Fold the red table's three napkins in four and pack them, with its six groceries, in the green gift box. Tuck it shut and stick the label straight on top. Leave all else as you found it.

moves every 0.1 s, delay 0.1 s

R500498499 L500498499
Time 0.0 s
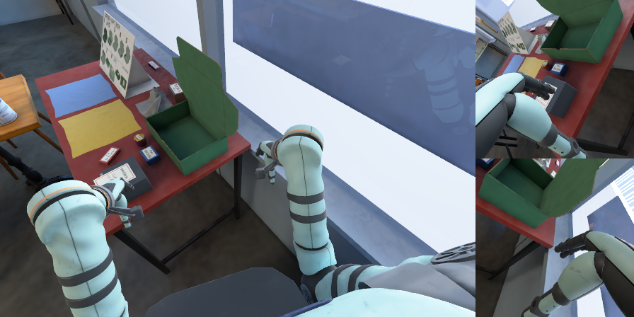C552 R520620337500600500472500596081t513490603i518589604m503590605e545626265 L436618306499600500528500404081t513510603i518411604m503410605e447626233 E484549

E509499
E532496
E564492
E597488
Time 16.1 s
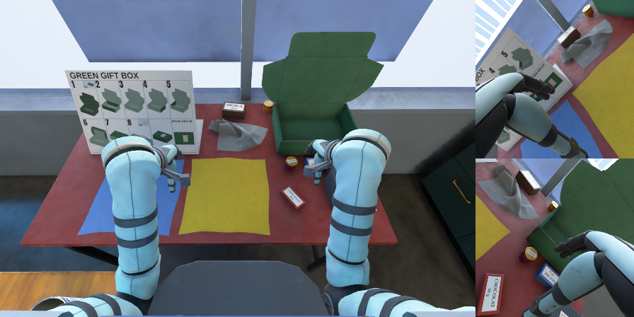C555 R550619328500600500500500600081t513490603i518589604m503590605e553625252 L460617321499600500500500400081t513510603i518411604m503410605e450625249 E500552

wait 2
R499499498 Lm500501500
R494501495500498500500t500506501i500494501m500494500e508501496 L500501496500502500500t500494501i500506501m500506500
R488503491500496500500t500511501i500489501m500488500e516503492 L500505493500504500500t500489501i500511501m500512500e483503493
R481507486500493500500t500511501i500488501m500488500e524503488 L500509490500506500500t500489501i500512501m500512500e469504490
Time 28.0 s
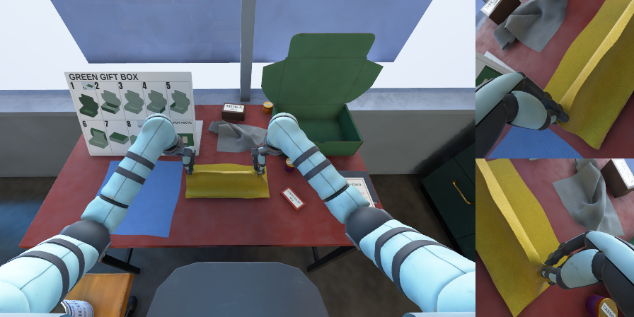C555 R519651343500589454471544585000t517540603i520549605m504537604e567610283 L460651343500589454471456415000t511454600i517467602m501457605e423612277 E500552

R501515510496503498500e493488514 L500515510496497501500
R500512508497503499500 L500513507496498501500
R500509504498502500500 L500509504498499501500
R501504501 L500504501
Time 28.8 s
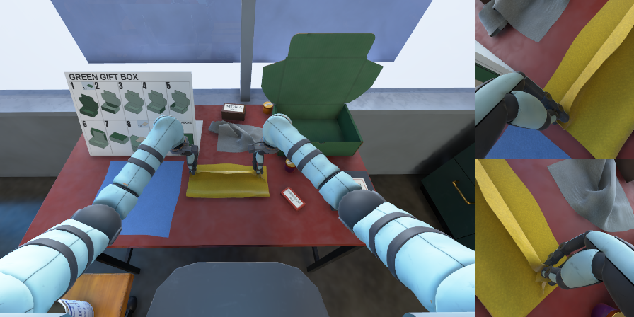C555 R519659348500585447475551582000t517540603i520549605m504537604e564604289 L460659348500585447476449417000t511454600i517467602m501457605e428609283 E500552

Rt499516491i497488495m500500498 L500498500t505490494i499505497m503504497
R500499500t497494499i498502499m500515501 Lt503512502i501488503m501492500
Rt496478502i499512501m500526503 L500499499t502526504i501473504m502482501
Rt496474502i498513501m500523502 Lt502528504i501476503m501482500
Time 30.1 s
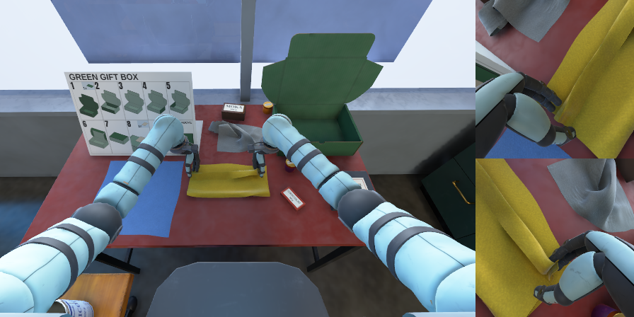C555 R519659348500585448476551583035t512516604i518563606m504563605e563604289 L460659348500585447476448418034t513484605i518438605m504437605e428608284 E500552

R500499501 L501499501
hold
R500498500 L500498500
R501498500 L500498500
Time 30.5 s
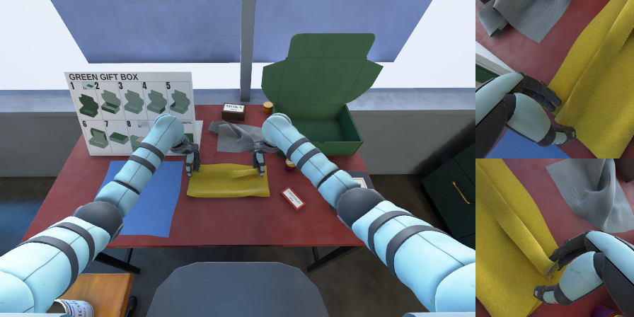C555 R518659349500585448476551583035t512516604i518563606m504563605e563604290 L460659349500585447476448418034t513484605i518438605m504437605e428608284 E500552

R501499500 L500499500
R500499500 L500499500
hold
hold
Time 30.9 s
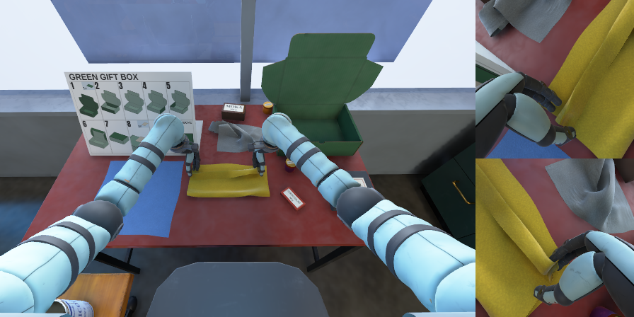C555 R518659350500585448476551583035t512516604i518563606m504563605e563603290 L460659349500585447476448418034t513484605i518438605m504437605e428608285 E500552

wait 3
R501498498
hold
L500498498
hold
hold
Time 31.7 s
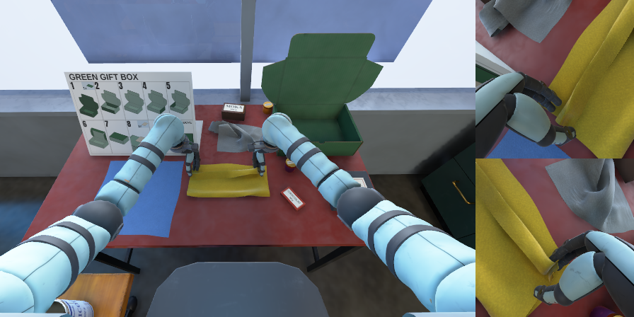C555 R519659350500585448476551583035t512516604i518563606m504563605e563604290 L460659349500585447476448418034t513484605i518438605m504437605e428608284 E500552

L502496497500498501500
L504494495500496502500
L505493492500495503500
L506493490500494504500
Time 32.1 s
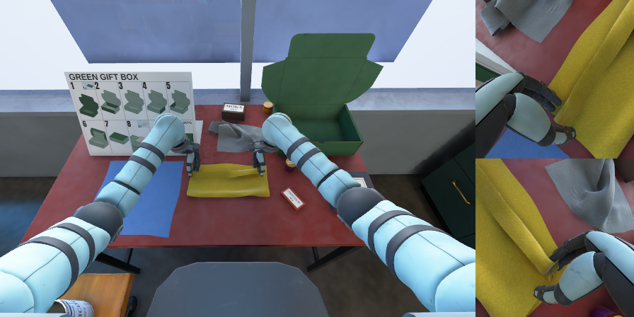C555 R519659350500585448476551583035t512516604i518563606m504563605e563604290 L460658349500585447478448417034t513484605i518438605m504437605e429608284 E500552

L508495489500493505500
L508498488500493505500
L508500487500493504500
L507501488500494504500
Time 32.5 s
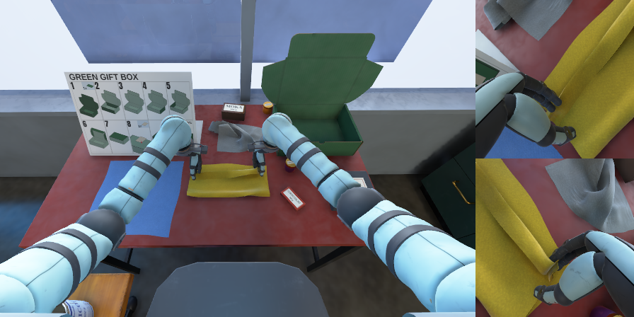C555 R519659350500585448476551583035t512516604i518563606m504563605e563604290 L464657344500585447491447416034t513484605i518438605m504437605e430611281 E500552

L505504491500495503500e498502498
L502506495500497502500e495498502
L500506499
L500506500
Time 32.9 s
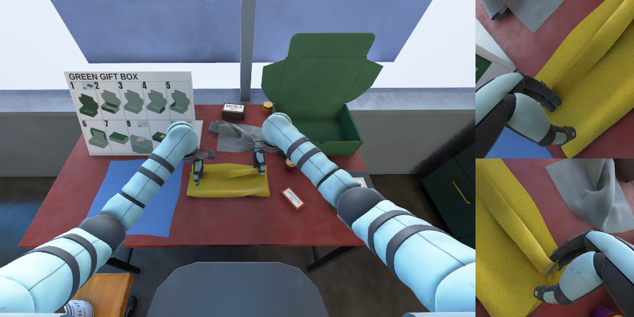C555 R519659350500585448476551583035t512516604i518563606m504563605e563604290 L466659341500585447500447415034t513484605i518438605m504437605e429612279 E500552

hold
L500500499
hold
hold
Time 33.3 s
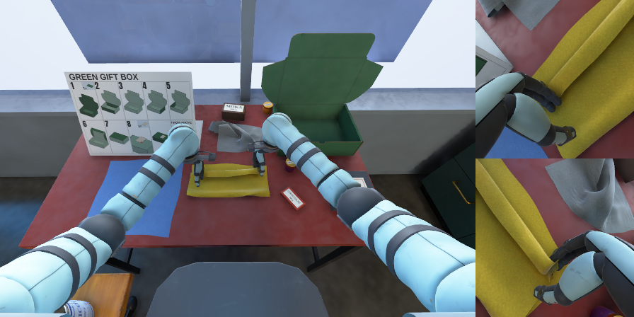C555 R519659350500585448476551583035t512516604i518563606m504563605e563604290 L466661341500585447500447415034t513484605i518438605m504438605e430612279 E500552

hold
L500498501
R500498500 L500498503
R500498501 L500499506
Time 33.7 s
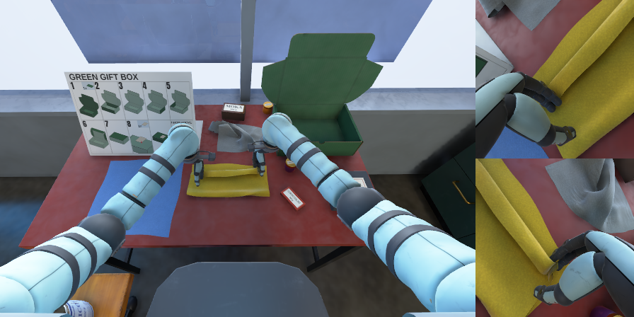C555 R519659350500585448476551583035t512516604i518563606m504563605e563604290 L466661341500585447500447415034t513484605i518438605m504438605e430612279 E500552

R501498501 L500499508
R501497502 L501498509
R501497502 L501498508
R500497501 L500498508
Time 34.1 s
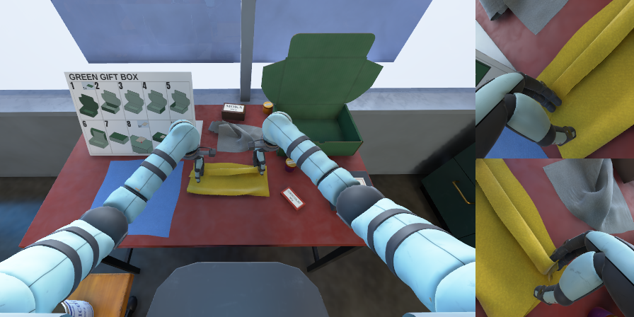C555 R519659351500585448476551583035t512516604i518563606m504563605e562603291 L466661345500585447500447415034t513484605i518438605m504438605e431610282 E500552

R500498501 L500499508
R501498501 L500498508
R501498501 L500498508
R500497502 L500498508
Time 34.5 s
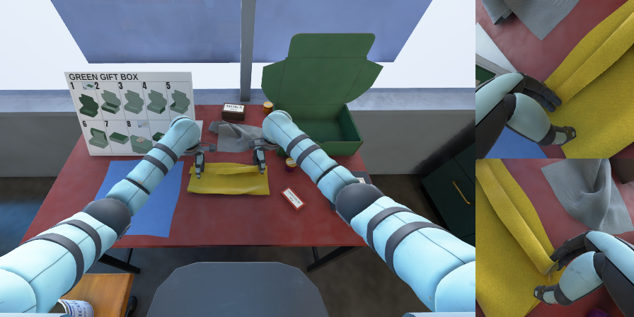C555 R519658352500585448476551583035t512516604i518563606m504563605e562602292 L466661349500585447500447415034t513484605i518438605m504438605e432607286 E500552

R500497502 L500498509
R501498501 L500499508
R501498501 L500498508
R501497501 L500498508
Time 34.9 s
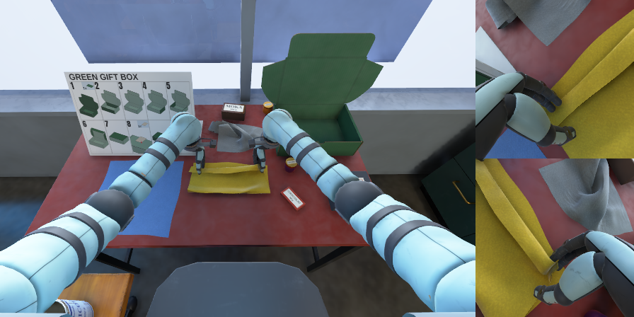C555 R519658353500585447475551582035t512516604i518563606m504563605e561601292 L466661353500585447500447415034t513484605i518438605m504438605e434604289 E500552

R500497501 L500498508
R500498501 L500498506
R501498500 L501498504
hold
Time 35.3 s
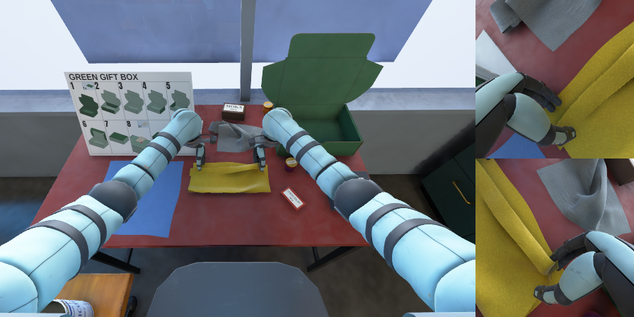C555 R519658354500585448476551583035t512516604i518563606m504563605e561600293 L466661357500585447500447415034t513484605i518438605m504438605e436601292 E500552

R500498499 L500498500
hold
hold
L500498498i500501500m500501500
R500498497 L501494497503500500500t500494500i500506500m500507500
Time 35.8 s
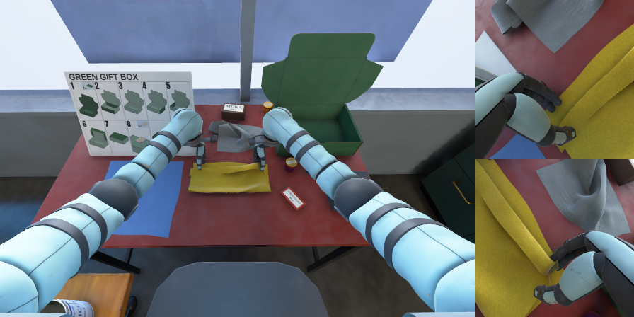C555 R519658354500585448476551583035t512516604i518563606m504563605e561600293 L466661358500585447500447415034t513484605i518438605m504438605e437600293 E500552

R500498496 L502490496507500500500t500489500i500511500m500511500
R500499494 L502487493511500500500t500491498i500505499m500503499
R500498493 L502486490514499500500t500499500i500502500m500502500
R500498493 L503489489515499500500t500497500i500503500m500503500
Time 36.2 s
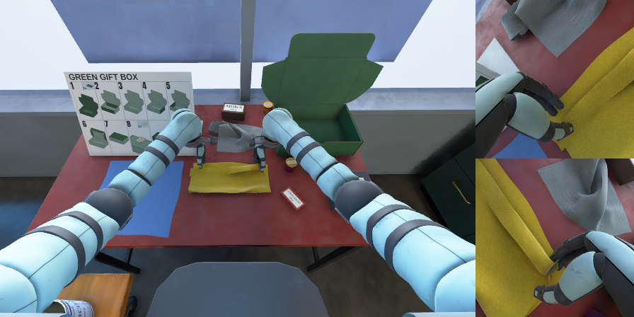C555 R519658353500585448476551583035t512516604i518563606m504563605e561601292 L466658356500590456500456410018t513476604i518446605m504445605e433605288 E500552

R500498493 L504493489515500500500t500493499i500506499m500505499
R500499494 L505497488514500500500t502479493i499515495m500508497
R500499494 L504501487514500500500t500499500i500501500m500501500
R500499494 L504505486514500500500t500496499i500503500m500502500
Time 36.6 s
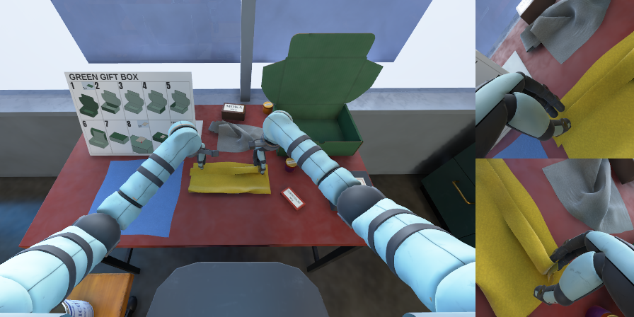C554 R519658351500585448476551583035t512516604i518563606m504563605e563603291 L468655353500597475500475403011t513472604i518449605m504448605e427612278 E500552

R500499494 L504508486513500500500t499509503i501494502m500498501
R501499495 L503508487511500500500m500499501
R501499496 L503507490508500500500i500496501
L502504495
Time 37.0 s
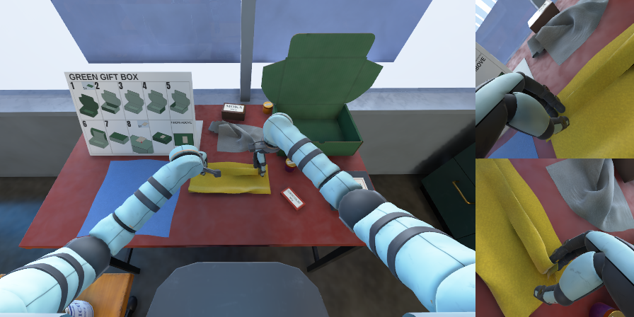C554 R519658348500585448476551583035t512516604i518563606m504563605e564604289 L470659348500600497500497400008t513470604i518450605m504449605e423617268 E500552

hold
L500499499
hold
Ri500507500m500494500
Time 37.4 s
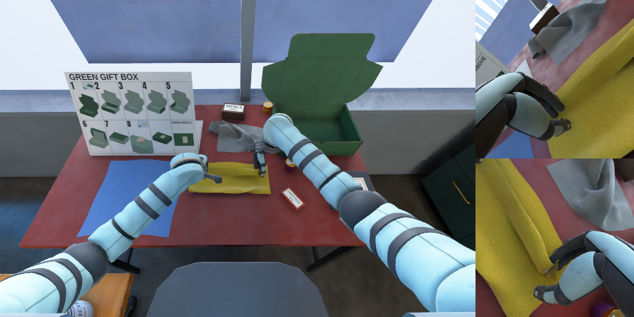C554 R519658348500585448476551583035t512516604i518563606m504563605e564605289 L470660347500600500500500400012t513473604i518448605m504449605e422618266 E500552

Ri500515500m500493500
R500498499
hold
hold
